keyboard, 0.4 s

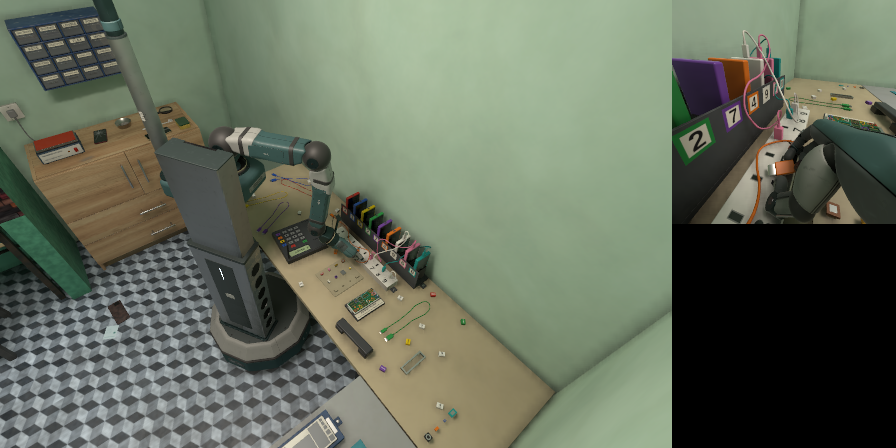R 115 1219 976, 49 79 36, 58 0 -81, 14, tips 15 27 105, 17 67 108, 6 44 69. Base. Camera 1249, 1 73 69, 100 -1 0

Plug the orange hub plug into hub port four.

> r11 k4 q4 j3 thumb 1 0 0 middle 0 0 2
